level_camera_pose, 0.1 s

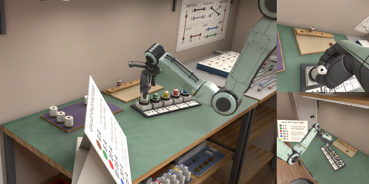R 82 637 1532, -1 100 1, 0 -1 100, 25, tips 20 34 149, 32 77 150, 8 78 150, -13 52 67. Base. Camera 723, 3 38 92, 100 -8 0
R520659633499600501500499600025t500500500i500500500m500500500r500500500 B500500500

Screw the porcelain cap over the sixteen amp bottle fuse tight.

R521659633500600500531500595010t501519494i498490497m500491496
